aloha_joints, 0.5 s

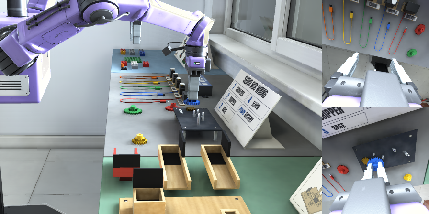R joints 127 25 43 76 -22 -90 65, 590 -202 102, -1 0 -100, -13 -99 0, 16. L joints 170 20 20 105 2 -87 50, 450 206 217, 0 0 -100, 0 -100 0, 94. Torso joints 555. Base. Camera 283 -1364 419, 17 94 -29, 99 -16 4
[2.961, 0.341, 0.355, 1.831, 0.041, -1.514, 0.877, 1.00, 2.222, 0.440, 0.754, 1.322, -0.387, -1.576, 1.132, 0.17, 0.555, 0.000, 0.000, 0.000]

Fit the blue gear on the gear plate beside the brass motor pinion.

[2.959, 0.342, 0.355, 1.831, 0.041, -1.514, 0.876, 1.00, 2.164, 0.404, 0.754, 1.233, -0.401, -1.556, 1.104, 0.00, 0.555, 0.000, 0.000, 0.000]
